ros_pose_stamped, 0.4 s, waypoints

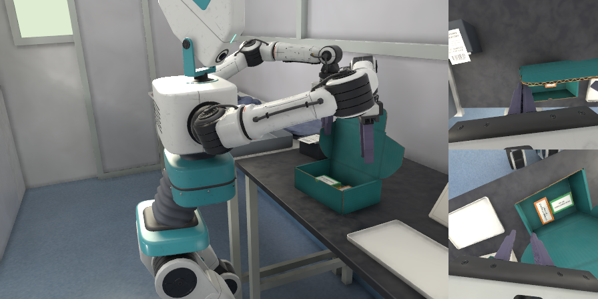R 513 -186 175, 9 -5 -99, 40 92 0, 41. L 511 47 191, -3 0 -100, 22 -98 0, 2. Base. Camera -151 -1085 575, 24 92 -32, 96 -27 -5
right_pose: {position: {x: 0.5127, y: -0.1860, z: 0.1753}, orientation: {x: 0.205, y: 0.977, z: -0.013, w: 0.051}}
right_gripper: {position: 0.0413}
left_pose: {position: {x: 0.5110, y: 0.0469, z: 0.1906}, orientation: {x: 0.994, y: 0.109, z: -0.014, w: 0.001}}
left_gripper: {position: 0.0017}
base: {forward: 0.0000, left: 0.0000, turn_left: 0.000}

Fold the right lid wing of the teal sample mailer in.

right_pose: {position: {x: 0.5236, y: -0.1912, z: 0.2050}, orientation: {x: 0.342, y: 0.939, z: 0.012, w: 0.029}}
right_gripper: {position: 0.0458}
left_pose: {position: {x: 0.5112, y: 0.0467, z: 0.1894}, orientation: {x: 0.994, y: 0.109, z: -0.017, w: 0.002}}
left_gripper: {position: 0.0000}
